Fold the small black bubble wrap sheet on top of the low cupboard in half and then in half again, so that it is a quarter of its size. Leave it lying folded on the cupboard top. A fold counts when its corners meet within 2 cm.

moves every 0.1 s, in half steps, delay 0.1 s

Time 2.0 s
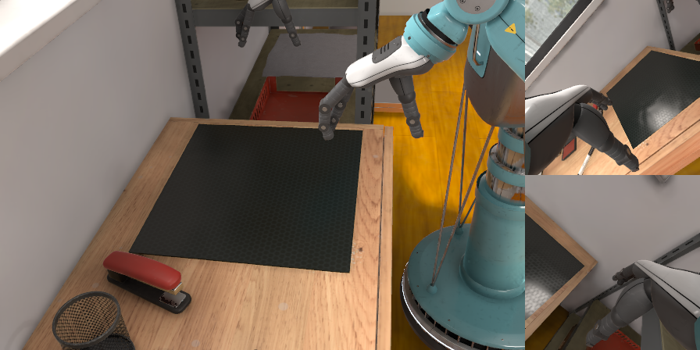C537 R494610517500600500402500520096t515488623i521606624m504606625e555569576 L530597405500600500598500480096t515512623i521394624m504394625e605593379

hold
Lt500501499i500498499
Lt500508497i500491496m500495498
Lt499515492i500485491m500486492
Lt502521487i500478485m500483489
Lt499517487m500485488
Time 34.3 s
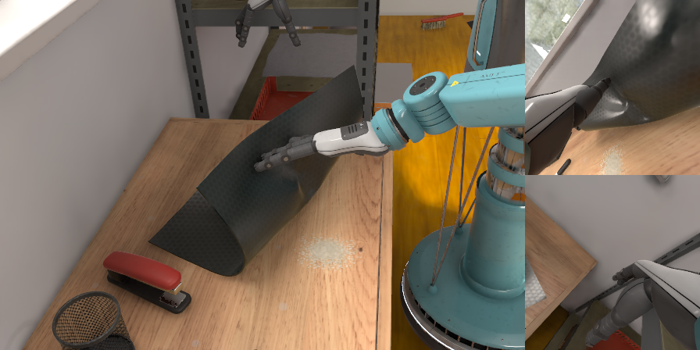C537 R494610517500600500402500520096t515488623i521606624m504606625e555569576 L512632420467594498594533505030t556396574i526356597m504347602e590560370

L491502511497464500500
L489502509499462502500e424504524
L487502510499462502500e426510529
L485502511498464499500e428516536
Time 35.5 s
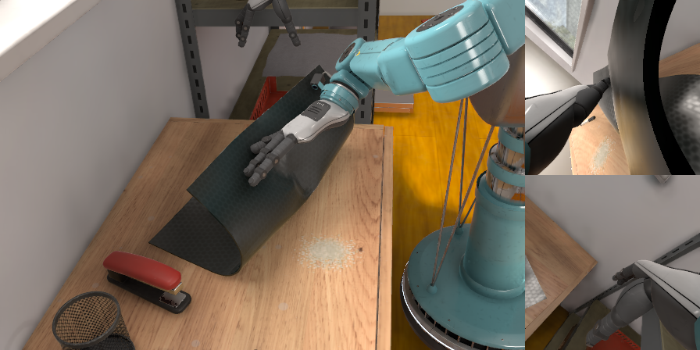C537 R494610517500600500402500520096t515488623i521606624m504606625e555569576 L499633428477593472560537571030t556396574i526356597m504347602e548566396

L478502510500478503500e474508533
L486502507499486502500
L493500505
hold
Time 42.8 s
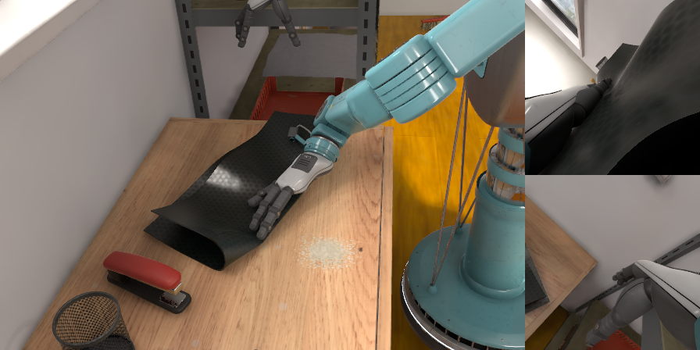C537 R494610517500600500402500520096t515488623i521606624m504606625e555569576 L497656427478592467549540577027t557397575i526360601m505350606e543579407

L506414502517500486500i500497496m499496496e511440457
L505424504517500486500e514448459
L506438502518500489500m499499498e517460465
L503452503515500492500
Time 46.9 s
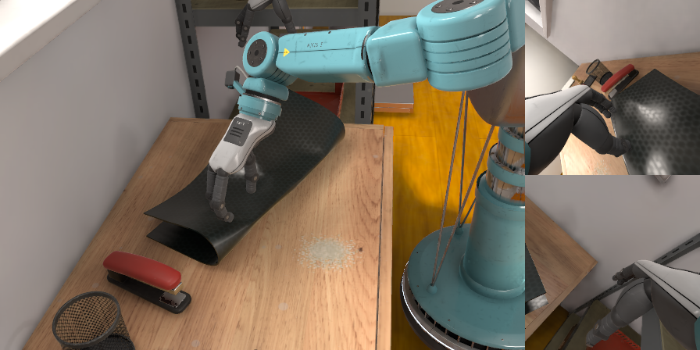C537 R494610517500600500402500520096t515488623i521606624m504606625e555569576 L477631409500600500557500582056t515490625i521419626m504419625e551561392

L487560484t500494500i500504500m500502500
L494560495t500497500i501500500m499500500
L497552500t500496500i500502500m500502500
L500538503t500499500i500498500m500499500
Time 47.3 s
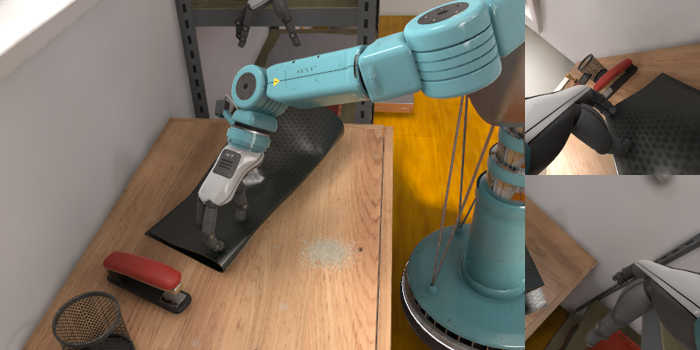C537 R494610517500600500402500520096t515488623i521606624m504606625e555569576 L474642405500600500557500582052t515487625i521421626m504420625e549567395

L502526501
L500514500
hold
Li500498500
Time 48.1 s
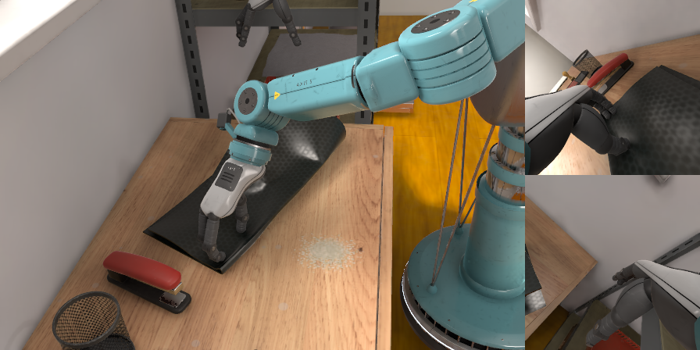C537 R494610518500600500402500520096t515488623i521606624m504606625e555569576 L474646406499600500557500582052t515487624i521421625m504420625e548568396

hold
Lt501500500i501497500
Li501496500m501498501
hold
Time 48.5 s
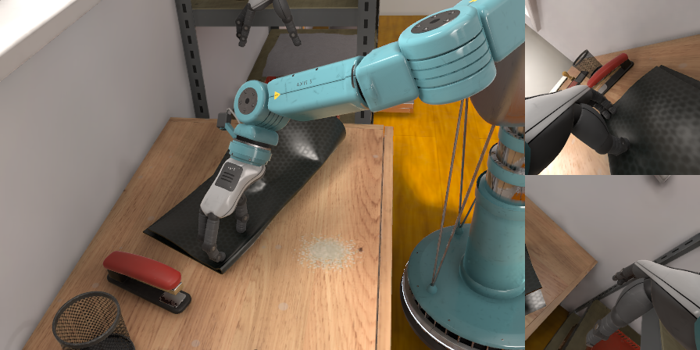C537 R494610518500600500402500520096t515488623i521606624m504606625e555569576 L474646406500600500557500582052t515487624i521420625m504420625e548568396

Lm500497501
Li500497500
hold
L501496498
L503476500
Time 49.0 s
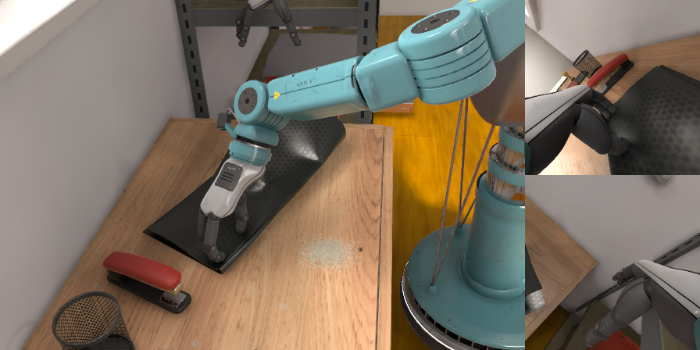C537 R494610518500600500402500520096t515488623i521606624m504606625e555569576 L474645406500600500557500582053t515486624i522418625m504419626e549568396

L503448503t501501500i500499500e507472485
L508422509t500501500i500502500m500500499e511462481
L525428529500502500500m500502499e514468480
L547452550500504500500t499500500e516480482
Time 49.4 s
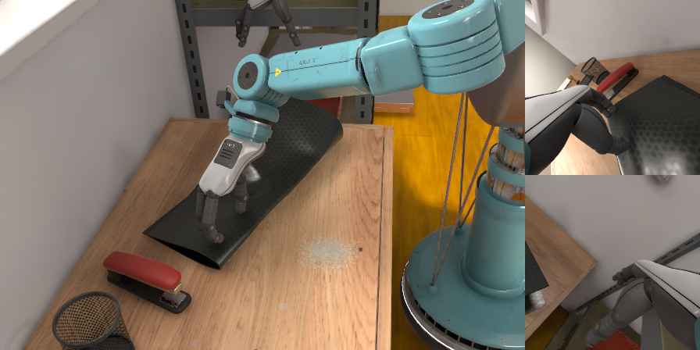C537 R494610517500600500402500520096t515488623i521606624m504606625e555569576 L478631410499600500558500582054t516487624i522419625m504418625e551562392

L561474568500506500500e510488488
L565484574500506497500
L567492576500506497500
L566496577
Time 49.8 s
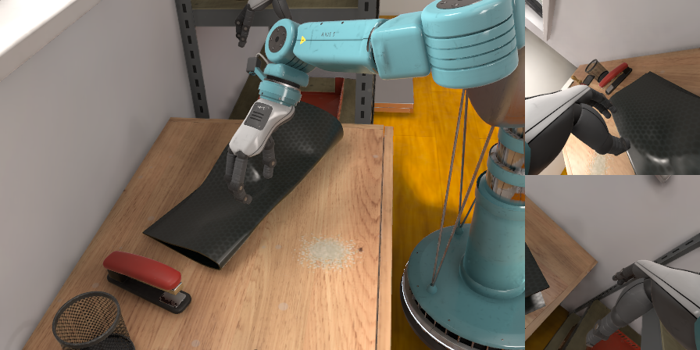C537 R494610517500600500402500520096t515488623i521606624m504606625e555569576 L490628423500600500561500579053t515487624i522419625m504419625e552560390

L564500579501504498500
L560500580501506498500
L560500580500506500500e473504532
L560502580498506499500e466504540
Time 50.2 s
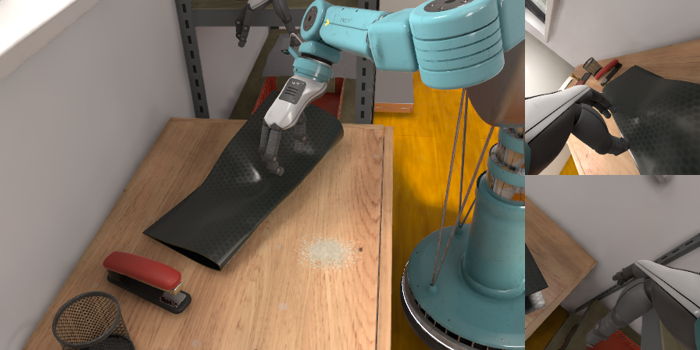C537 R494610517500600500402500520096t515488623i521606624m504606625e555569576 L503628440499600500564500577053t515487624i522419625m504419625e548562395

L559500582500506497500e464508545
L559502582e463514553
L553508580501504498500e464518561
L547520574
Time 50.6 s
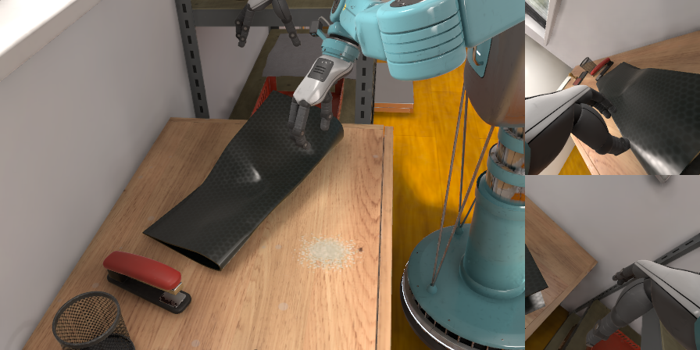C537 R494610517500600500402500520096t515488623i521606624m504606625e555569576 L515628457500600500566500575053t515487624i522419625m504419625e541564406

L527542557
L506562536500500500500
L496568517
L496560507
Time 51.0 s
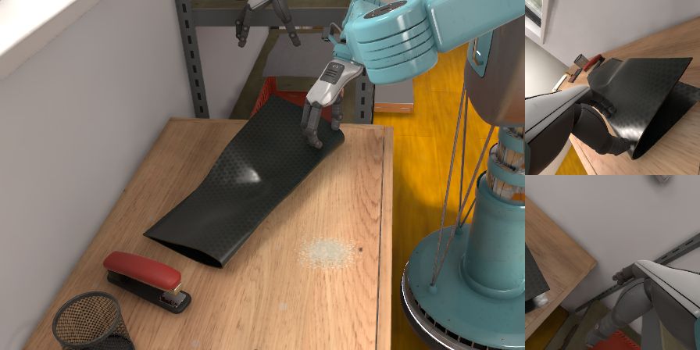C537 R494610517500600500402500520096t515488623i521606624m504606625e555569576 L518639466500600500566500575053t515487624i522419625m504419625e537572415

L497544503e499516510
L497532500
L497518500
hold
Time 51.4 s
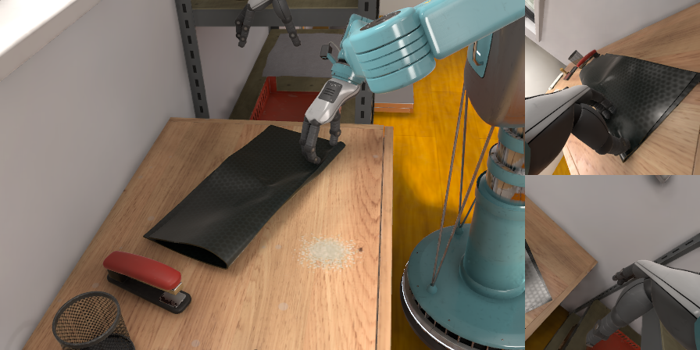C537 R494610518500600500402500520096t515488623i521606624m504606625e555569576 L518646466500600500566500575053t514487624i521419625m504419625e537575417

hold
Lt501499500i499500500
hold
Lm501500501
Li500501501
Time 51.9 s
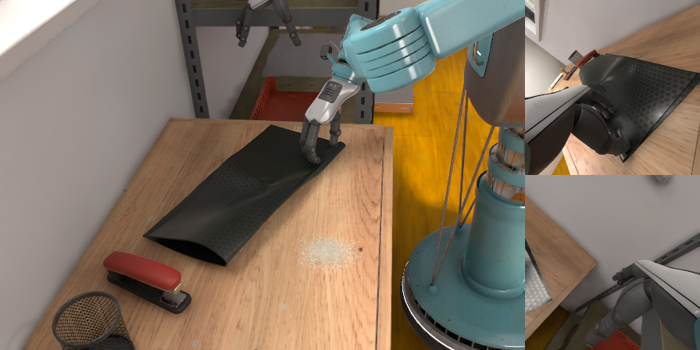C537 R494610517500600500402500520096t515488623i521606624m504606625e555569576 L518646466499600500567501575053t515487624i521419626m504419625e537575417

Lt502499500
hold
L501498498
L501476498
L493454489
L481436476500498500500i500500499
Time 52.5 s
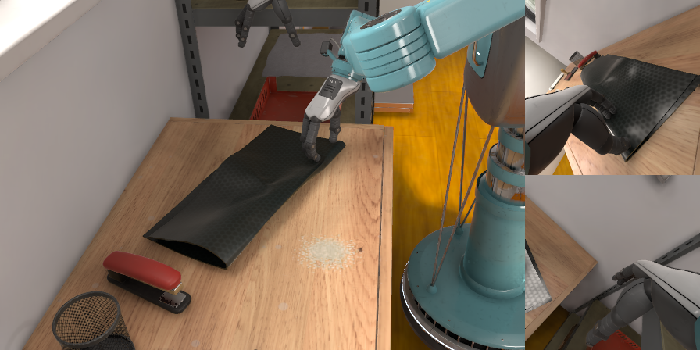C537 R494610517500600500402500520096t515488623i521606624m504606625e555569576 L517639465500600500567500575052t516487624i521420626m505419626e537572415

L465442455500494500500t499500500
L447464436500492500500e520462449
L439484424500490500500e524470450
L436494421500488500500e525480455
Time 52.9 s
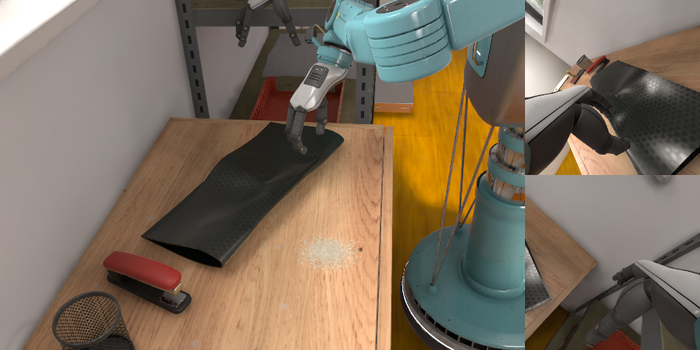C537 R494610517500600500402500520096t515488623i521606624m504606625e555569576 L507632453500600500562500578052t515487624i521420625m505419626e541565405

L442502427500490500500
L451512437500494500500
L463518450500496500500
L472518463500496500500
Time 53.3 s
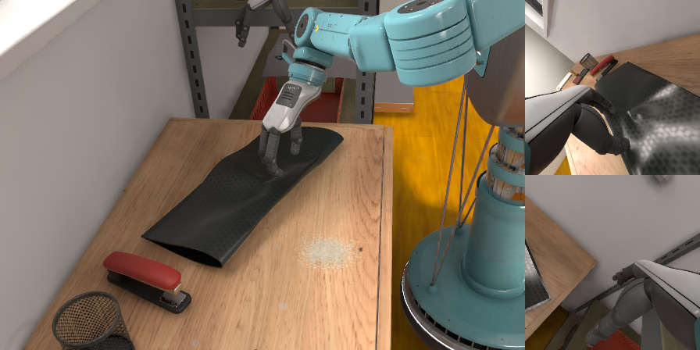C537 R494610517500600500402500520096t515488623i521606624m504606625e555569576 L497634440501600500558499581052t515487624i521420625m505419626e545564399

L481514476
hold
hold
hold
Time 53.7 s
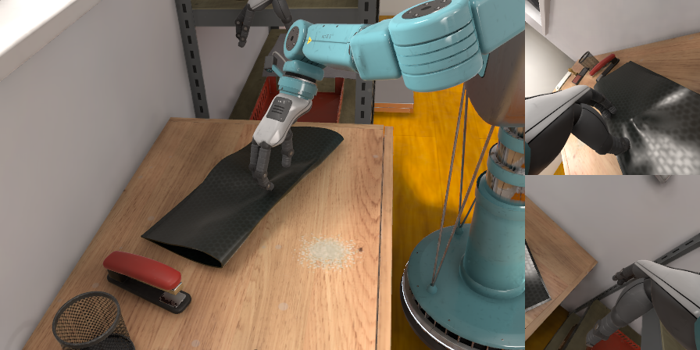C537 R494610517500600500402500520096t515488623i521606624m504606625e555569576 L495636437501600500557499582052t515487624i521420625m505419626e546565399

L487508494499498502500
L475518486
L476534488
L485546495
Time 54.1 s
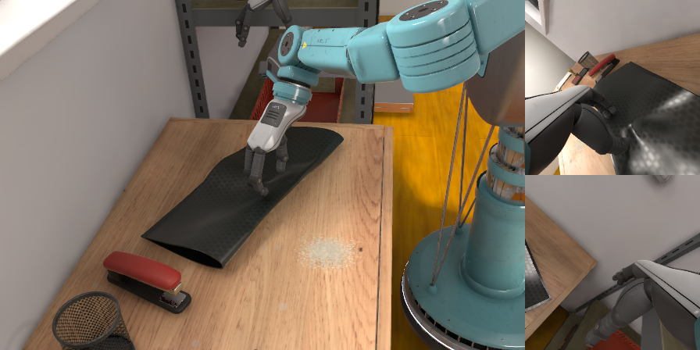C537 R494610517500600500402500520096t515488623i521606624m504606625e555569576 L491640435500600500556500583052t515487624i521420625m505419626e545567400

L494544500e492512512
L499532502
L500516500
Lm499500499
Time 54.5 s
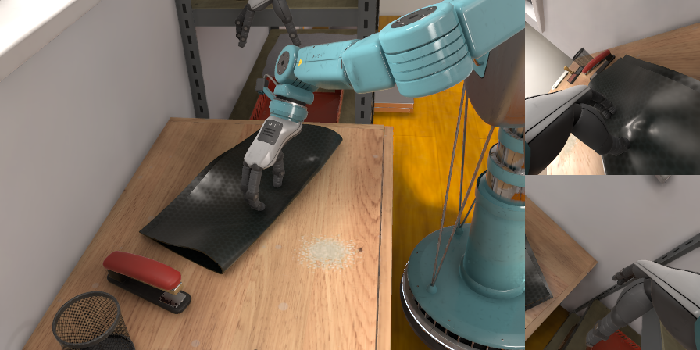C537 R494610518500600500402500520096t515488623i521606624m504606625e555569576 L490646435500600499556501583052t515487624i521420625m505420625e544568402

L500510500501500498500i500499501m499500500
Lt501500500
hold
L503510500i501498500
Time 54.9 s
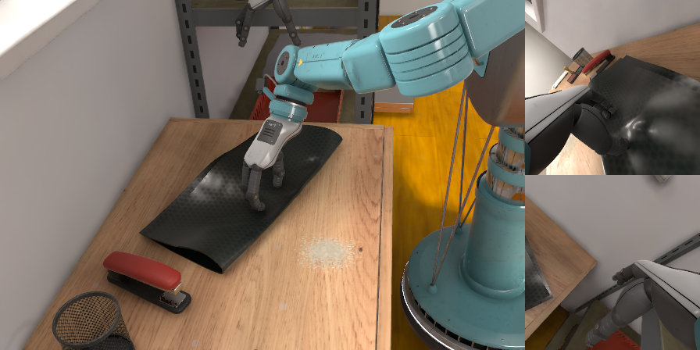C537 R494610518500600500402500520096t515488623i521606624m504606625e555569576 L490646435500600500556501583052t514487624i521421626m504420625e544568402

hold
L501510498501504498500t502500501m500499501
L501510496501512498500
L502510491501522498500i501497500
L503510487501530498500
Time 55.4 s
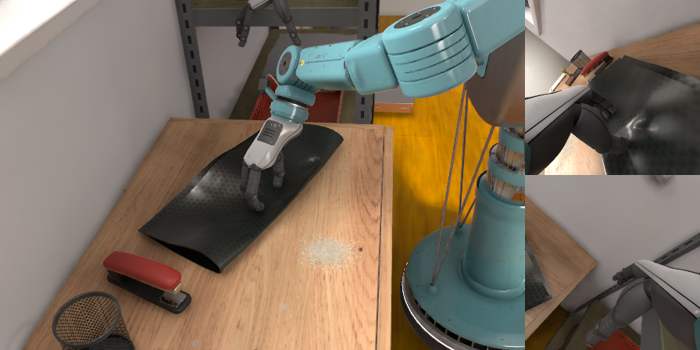C537 R494610518500600500402500520096t515488623i521606624m504606625e555569576 L490646434500600500563500578052t517487625i521420625m504420625e545568400

L504510483498536499500
L506510481498538499500
L508510481501536498500t498500499m500498500
L510510479501536498500
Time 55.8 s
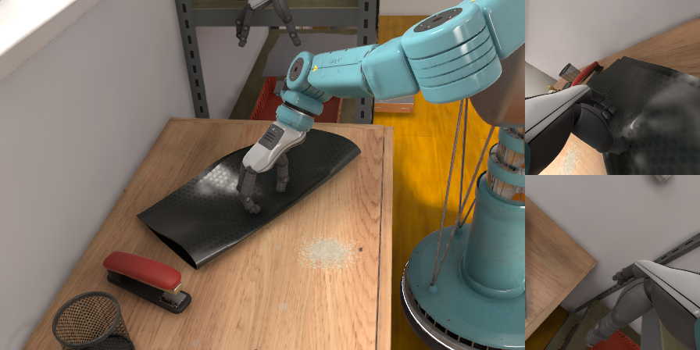C537 R494610518500600500402500520096t515488623i521606624m504606625e555569576 L490646431500600500581500559052t517487625i521419625m504420625e551566393

L511510478498536499500
L513510479498536499500t498500500
L517510477500536500500t498501500
L524510475501538498500e539484467
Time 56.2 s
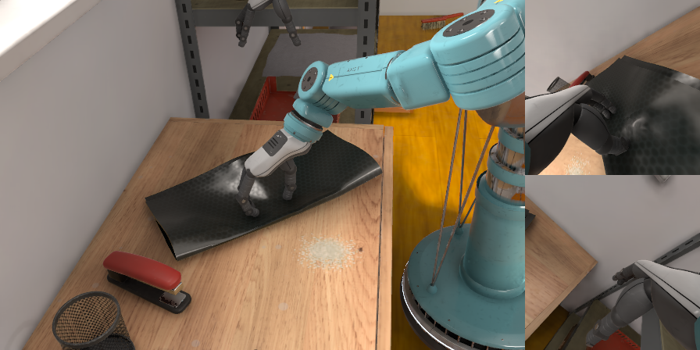C537 R494610518500600500402500520096t515488623i521606624m504606625e555569576 L492646427499600500593501536053t516486624i522419625m504418625e558565386

L531510473500538497500t498501501i500499501m499500501e544486467
L538510474500536497500i499499501e550490466
L545510472500536497500t498502501
L552510470500536497500t498503500
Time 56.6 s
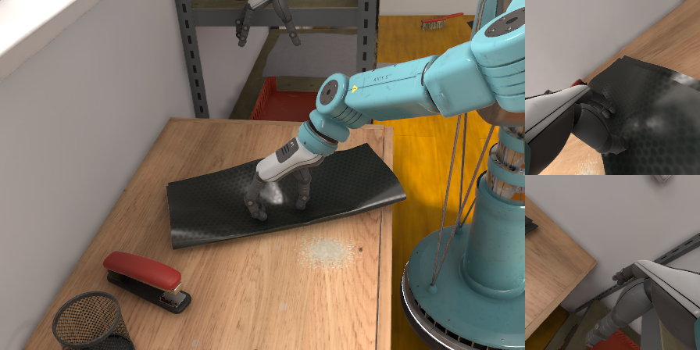C537 R494610518500600500402500520096t515488623i521606624m504606625e555569576 L499646423499600500599501510052t515485625i521418626m504417626e568562379

L563512470501534498500i500501499m500502500
L574512469501532498500t499504499
L583510471500526497500
L585510475500518497500t499504500m501502500
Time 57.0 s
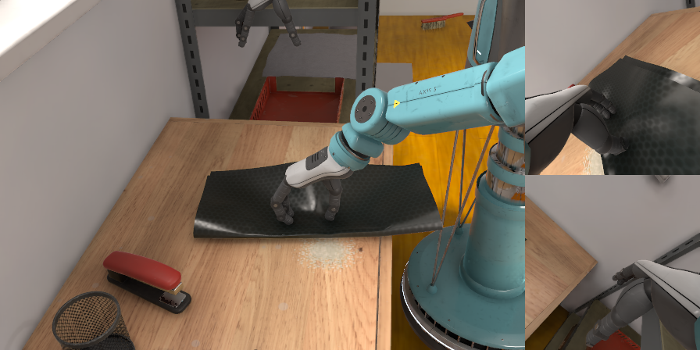C537 R494610518500600500402500520096t515488623i521606624m504606625e555569576 L512646417499600500599501488053t514486624i521419625m504418625e583560372

L585510478500512497500t500504500
L586510479500508497500e574488484
L581510479500506497500m500502500e572490490
L572510483e566490493
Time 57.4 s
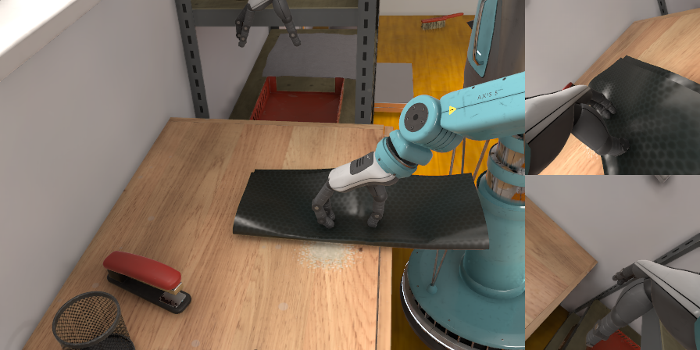C537 R494610518500600500402501520096t515488623i521606624m504606625e555569576 L529646413499600500598501481054t514487624i521419625m504419625e599557369

L559510487500502497500t501503501i500500501
L546510489
L529508493t501499500
Lt501493500i500504500m500502500
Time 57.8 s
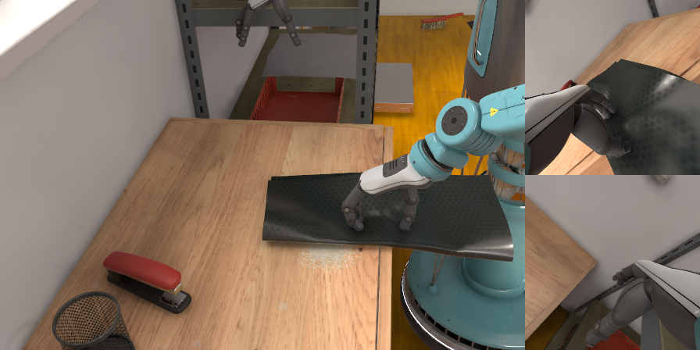C537 R494610518500600500402500520096t515488623i521606624m504606625e555569576 L538646411499600500598501480057t515490625i521418626m504419625e608555369

L507510498t501487499i500508499m500504500
Lt501483498i500511498m500506499
Lt500488499i500510499
Lt500494499m500504500
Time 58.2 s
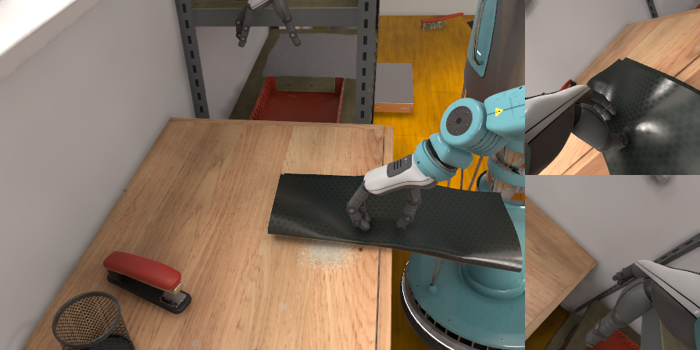C537 R494610518500600500402500520096t515488623i521606624m504606625e555569576 L538646411499600500598501480034t516474623i521426624m504425624e608555369

Lt499500500m500503501
Lt500501500i500504500m500503501
Lt500502501i500502501
hold
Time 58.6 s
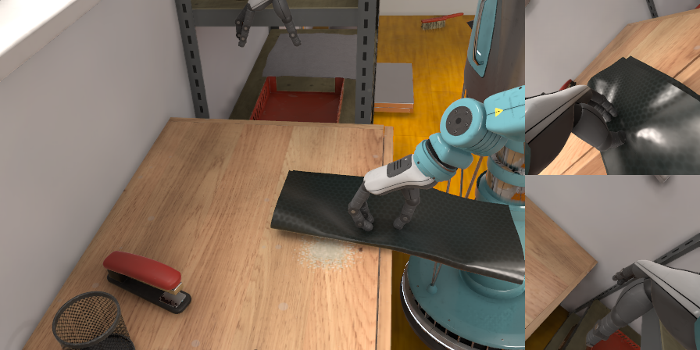C537 R494610518500600500402500520096t515488623i521606624m504606625e555569576 L538646411499600500598501480031t515474623i521429625m504428624e608555369

Li500501500m500502500
Li500502500m500502501
hold
Li500501500
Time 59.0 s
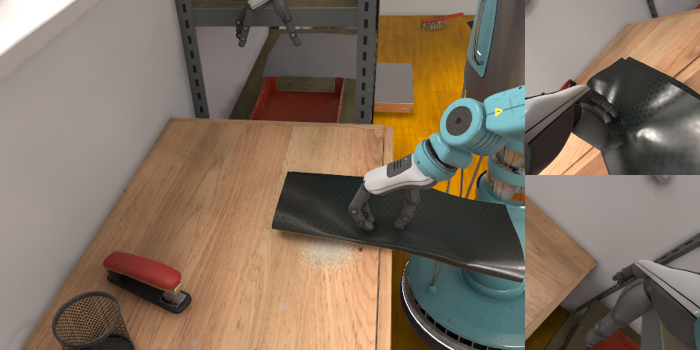C537 R494610518500600500402500520096t515488623i521606624m504606625e555569576 L538646411499600500598501480031t515475624i521430625m504429625e608555369

hold
Lm500501500
hold
Lt500501500
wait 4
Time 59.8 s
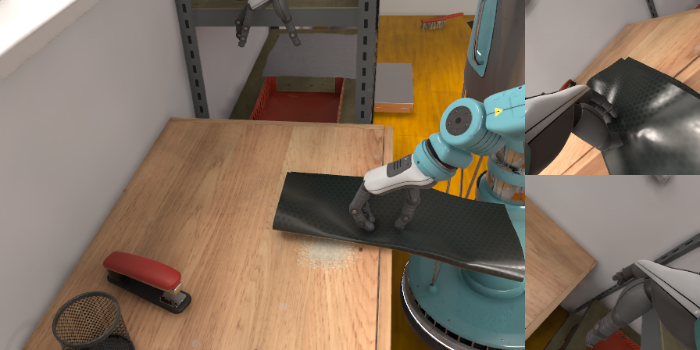C537 R494610518500600500402500520096t515488623i521606624m504606625e555569576 L538646411499600500598501480031t515476624i521430625m504430625e608555369

L498508499
L496508499t500502501i500498501m500498501
L493508499t500506500i500493501m500493501
L490508499t500509500i500488501m500489501
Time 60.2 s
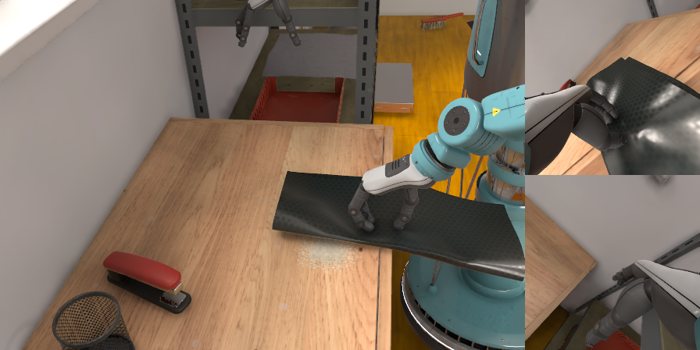C537 R494610518500600500402500520096t515488623i521606624m504606625e555569576 L537646411499600500598501480033t515478625i521431625m504430624e607555369

L489508501t500508500i500488501m500489501
L489506501i500489500m500490501
L489506501i500491500m501492501
L489504501i500492500m501494501
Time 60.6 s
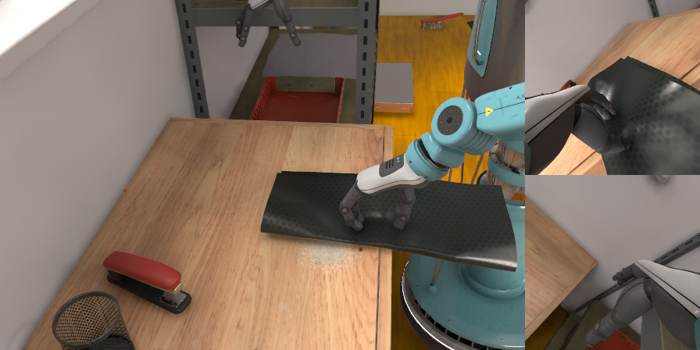C537 R494610518500600500402500520096t515488623i521606624m504606625e555569576 L535646412499600500598501480051t515486625i521420625m504420625e605556369

L494494500t500501500
L498482499m500497501
L500472500m500499501
L499468502t500494499i500503500m500501499
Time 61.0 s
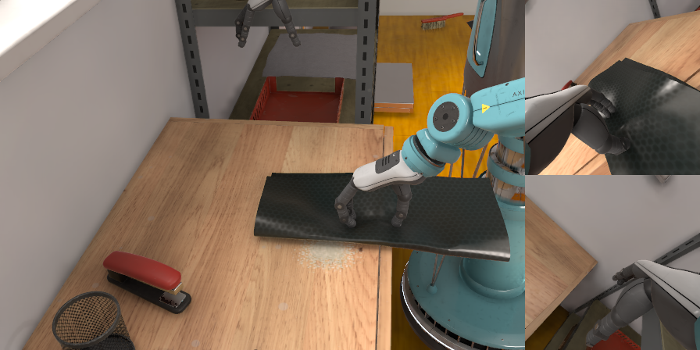C537 R494610517500600500402500520096t515488623i521606624m504606625e555569576 L534642411500600500598500480057t515487625i521415625m504416626e606554369

L496468502t501488499i500508500m500504499
L493472502t500501500i500502500m500502499
L489488501i500502500m500502500
L485506503
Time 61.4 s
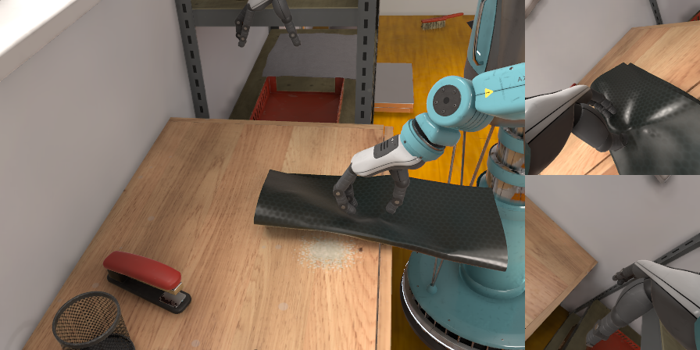C537 R494610517500600500402500520096t515488623i521606624m504606625e555569576 L533637412500600500598500480050t515483624i521419625m504418625e607553369

L487520502
L494528500
L500532500
L500532500
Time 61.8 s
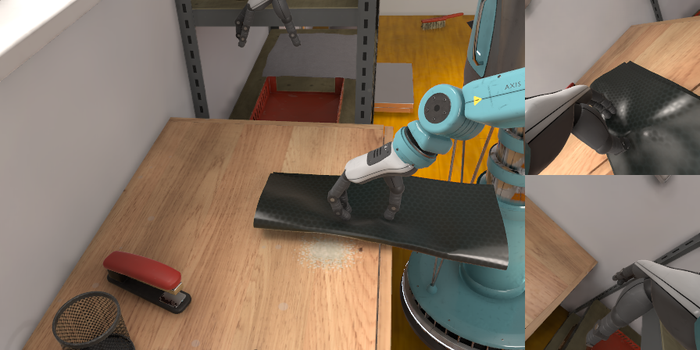C537 R494610517500600500402500520096t515488623i521606624m504606625e555569576 L531643412500600500598500480052t515486624i521420625m505419625e603555369

L506526500
L513518498
L524510497
L532508493
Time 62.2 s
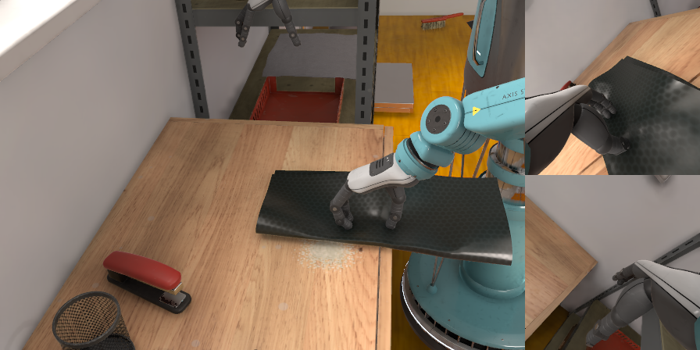C537 R494610518500600500402500520096t515488623i521606624m504606625e555569576 L533646412499600500598501480052t515486624i521420625m504419625e603555369

L532508490m499501501
L528508492
L520508496
Lm500502501
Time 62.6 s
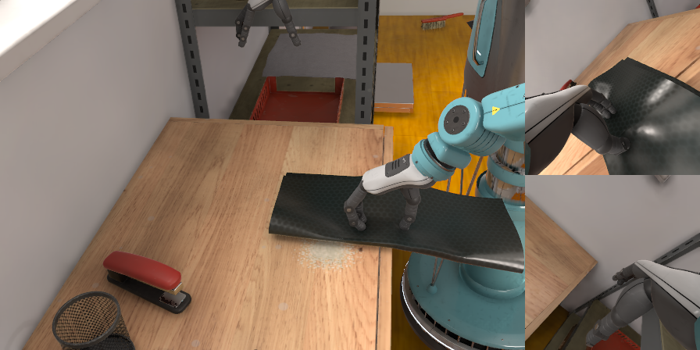C537 R494610518500600500402500520096t515488623i521606624m504606625e555569576 L538646411499600500598501480053t515487624i521419625m504419625e607554369

hold
Li501501501
hold
hold
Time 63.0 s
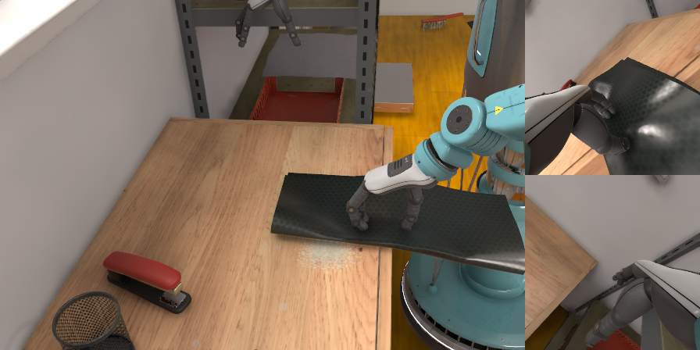C537 R494610518500600500402500520096t515488623i521606624m504606625e555569576 L538646411499600500598501480053t515487624i521419626m504419626e607554369

Lm500502500
Li501501500
hold
hold
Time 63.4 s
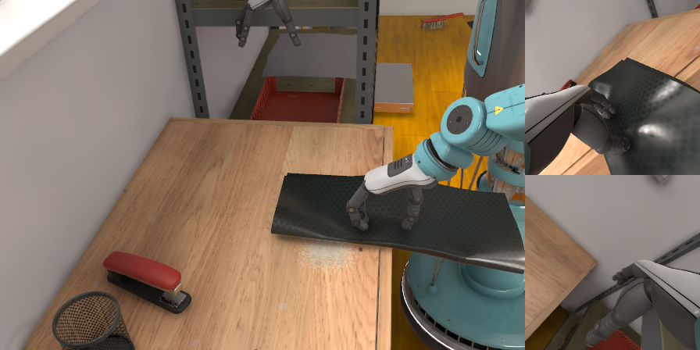C537 R494610518500600500402500520096t515488623i521606624m504606625e555569576 L538646411499600500598501480052t515487624i521420626m504419625e608554369

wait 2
Li501501499
L504508498500500497500m499502500
L505510497500500503500
L507512495502498510500
